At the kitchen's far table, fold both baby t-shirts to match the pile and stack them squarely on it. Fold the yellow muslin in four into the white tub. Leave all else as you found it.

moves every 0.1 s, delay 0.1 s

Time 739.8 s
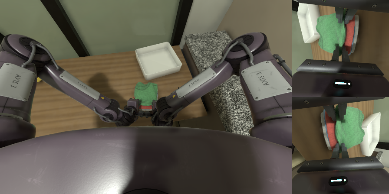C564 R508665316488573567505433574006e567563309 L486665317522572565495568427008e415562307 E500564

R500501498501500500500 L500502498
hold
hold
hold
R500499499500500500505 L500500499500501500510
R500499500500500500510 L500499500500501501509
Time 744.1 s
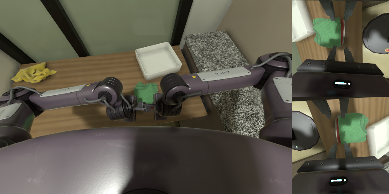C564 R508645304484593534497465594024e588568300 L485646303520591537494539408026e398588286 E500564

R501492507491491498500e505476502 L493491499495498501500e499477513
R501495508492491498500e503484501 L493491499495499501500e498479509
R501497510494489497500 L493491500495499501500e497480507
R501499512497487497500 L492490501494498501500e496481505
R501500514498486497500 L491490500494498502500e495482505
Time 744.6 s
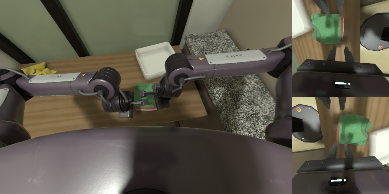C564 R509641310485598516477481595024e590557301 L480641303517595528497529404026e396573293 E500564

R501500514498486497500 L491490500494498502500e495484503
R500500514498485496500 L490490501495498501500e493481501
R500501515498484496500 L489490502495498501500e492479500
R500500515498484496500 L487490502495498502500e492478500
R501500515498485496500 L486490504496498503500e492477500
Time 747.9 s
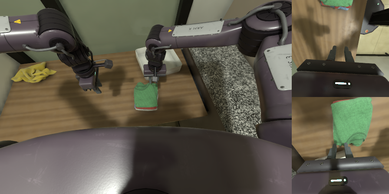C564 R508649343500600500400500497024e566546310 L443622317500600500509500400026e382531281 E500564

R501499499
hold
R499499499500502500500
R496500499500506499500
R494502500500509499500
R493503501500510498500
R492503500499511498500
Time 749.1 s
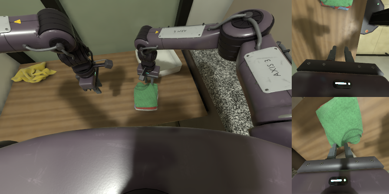C564 R501652345506600496405507531024e553552312 L443622317500600500509500400026e383531281 E500564

R495506499499515497500e479504499
R497506499499516497500e480504499
R498507499500513498500e485506499
R500507499500509498500
R501508499500505499500
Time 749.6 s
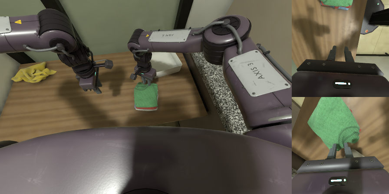C564 R499656345510599493417513555024e545555311 L443623317500600500509500400026e383531281 E500564

R502508499500502500500
R501508499
R501509498
R501508498
R501507499
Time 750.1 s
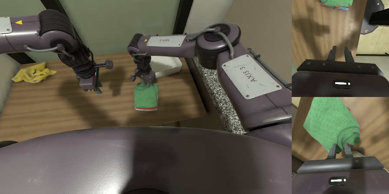C564 R499661345511599492419513557024e544558310 L443623317500600500509500400026e383532281 E500564

R501508499
R501507499
R501504499500500500497
R501502498500500500509
hold
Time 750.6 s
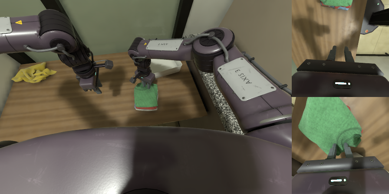C564 R499665345511599492419513557024e542560310 L443623317500600500509500400026e383532281 E500564

hold
hold
R501499499
hold
hold
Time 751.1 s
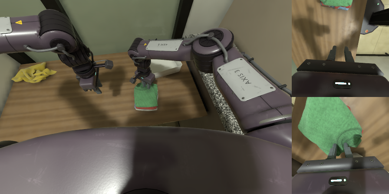C564 R499665345511599492419513557023e542560310 L443623317500600500509500400026e383532281 E500564

hold
hold
R502499499500500500496
R502499498
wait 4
R502499499500500500496
R502499498
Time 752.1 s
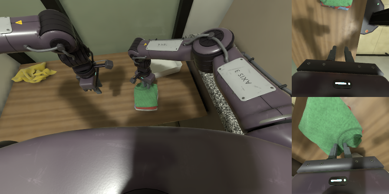C564 R499665345511599492419514557015e542560310 L443623317500600500509500400026e383532281 E500564

hold
hold
R501499499501500500496
R502499498
hold
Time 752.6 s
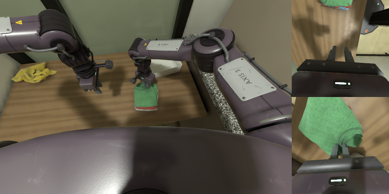C564 R499665345511599492419513557011e543560310 L443623317500600500509500400026e383532281 E500564

hold
hold
R501499499500500500497
R502499498
hold
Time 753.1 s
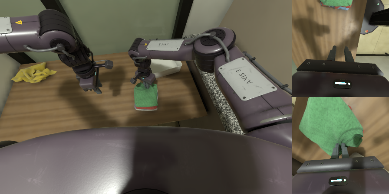C564 R499665344511599492419514557007e543560310 L443623317500600500509500400026e383532281 E500564

hold
hold
R501500499500500501497
R502500498
R502499498500500500505
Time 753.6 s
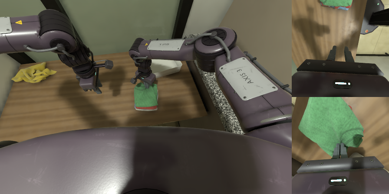C564 R500665344511599492419513557002e544560310 L443623317500600500509500400026e383532281 E500564

hold
hold
hold
R501499498500500500495
R502499498
hold
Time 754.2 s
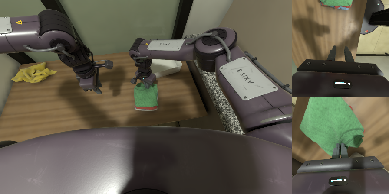C564 R500665344511599492419514557004e544560310 L443623317500600500509500400026e383532281 E500564

hold
hold
hold
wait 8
R501496499
R501493499501500501500
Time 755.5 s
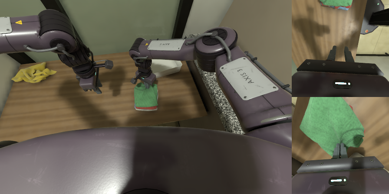C564 R500664344511599492419514557001e544560310 L443623317500600500509500400026e383532281 E500564

R502492499501501501500
R503491499501501501500
R503491499501501501500
R503491499501501502500
R503492500501501502500
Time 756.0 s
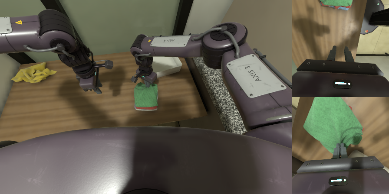C564 R501660344509599494420510559001e549557311 L443623317500600500509500400026e383532281 E500564

R503492500501502502500
R504492500501503502500
R505493500502503502500
R506494500502503502500
R506496500501503502500
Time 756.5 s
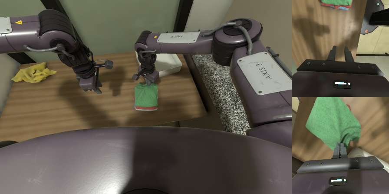C564 R502657345505600496422507563001e554555311 L443623317500600500509500400026e383532281 E500564

R506498501501503502500
R505499501502503501500
R506500501502503501500
R505501500501503502500
R505502500501502502500
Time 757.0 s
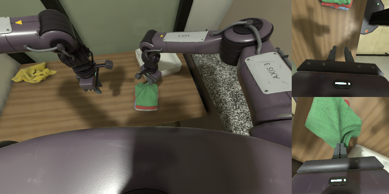C564 R505656346502600498426502567001e560555311 L443623317500600500509500400026e383532281 E500564

R505502501501502501500
R505503500501502501500
R504503500501502501500
R503501499501501501500
R501500499
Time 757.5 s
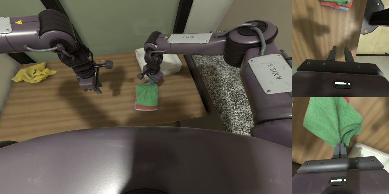C564 R507658347500600500428500570001e563556311 L443623317500600500509500400026e383532281 E500564

hold
hold
hold
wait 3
R501501499
R501503499
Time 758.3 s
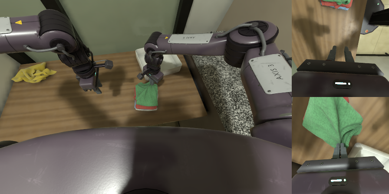C564 R506658347500600500428500570001e563556311 L443623317500600500509500400026e382532281 E500564

R501504499
R501505499
R502504499
R502503499
R501502499
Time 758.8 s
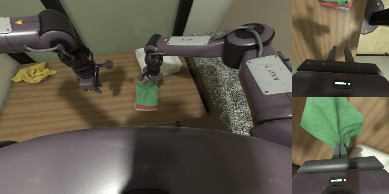C564 R507661347500600500428500570001e562557311 L443623317500600500509500400026e383532281 E500564

hold
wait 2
R501499499500500500510
R500499500500500500512
hold
R500499500500500500518
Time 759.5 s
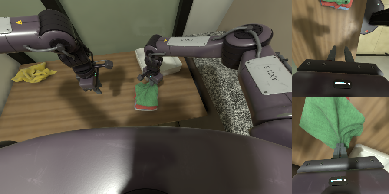C564 R506661347500600500428500570008e562558311 L443623317500600500509500400026e382532281 E500564

R499499500
R499499500
hold
R501500499
hold
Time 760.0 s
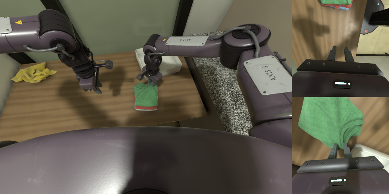C564 R506661348500600500428500570019e561558311 L443623317500600500509500400026e383532281 E500564

hold
R501499499
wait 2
R501490499500501500500
R501480499500502500506
R501476499500504500500e503486500
R502477498500505500500
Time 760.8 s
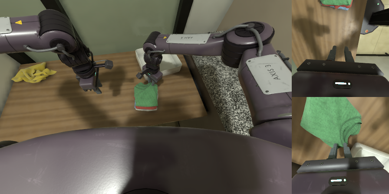C564 R506657348500600500429500571019e562556311 L443623317500600500509500400026e383532281 E500564

R504477497500507500500
R506477496500510500500
R510478494500511500500e510486498 Le501501502
R513479491500511500500e512480497
R516481489500511500500e514481496
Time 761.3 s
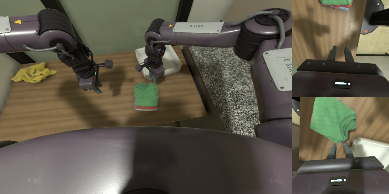C564 R509643346500600500443500582025e569545310 L443622317500600500509500400026e382532281 E500564

R519484487500511500500e516484495
R520486486499510500500e518488494
R521490486499509500500e520494493
R520492487500508500500e519498493 L501499499
R517494488500507500500e518499493
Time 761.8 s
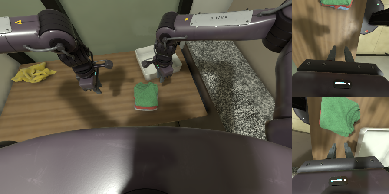C564 R519636339500600500460500592025e580539306 L443622317500600500509500400026e382532281 E500564

R510497492500504500500e509498496
hold
hold
hold
R501500499
